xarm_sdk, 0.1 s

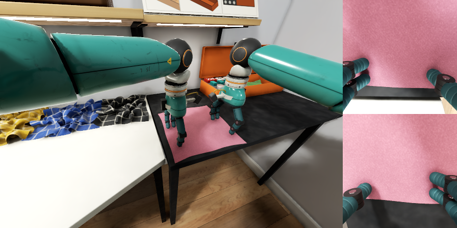R 468 -300 18, -3 1 -100, 100 7 -3, 75, tips 0 -46 146, 12 46 147, -12 47 146. L 463 -108 18, -3 0 -100, -100 -4 3, 75, tips 0 44 146, 12 -48 147, -12 -47 147. Base. Head -15 35. Camera 193 -23 296, 79 -21 -57, -26 -97 0
right.set_servo_cartesian([467.7, -299.9, 18.3, -178.2, -0.5, 93.8])
right.set_gripper_position(508)
right.move_thumb(0.0, -46.0, 145.8)
right.move_index(11.5, 46.2, 146.5)
right.move_middle(-11.5, 46.8, 146.3)
left.set_servo_cartesian([463.1, -107.5, 18.4, 178.5, 0.1, -87.6])
left.set_gripper_position(503)
left.move_thumb(0.0, 44.2, 145.6)
left.move_index(11.5, -47.8, 146.8)
left.move_middle(-11.5, -47.3, 146.7)
base.move(0.0, 0.0, 0.0)
head.move(-14.9, 35.1)

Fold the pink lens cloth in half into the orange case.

right.set_servo_cartesian([466.5, -299.9, 16.4, -177.8, -0.5, 93.8])
right.set_gripper_position(397)
right.move_thumb(0.0, -39.7, 145.7)
right.move_index(11.5, 34.4, 146.5)
right.move_middle(-11.5, 34.6, 146.3)
left.set_servo_cartesian([462.4, -107.7, 17.4, 178.3, 0.1, -87.6])
left.set_gripper_position(399)
left.move_thumb(0.0, 39.0, 145.5)
left.move_index(11.5, -36.0, 146.7)
left.move_middle(-11.5, -35.6, 146.7)
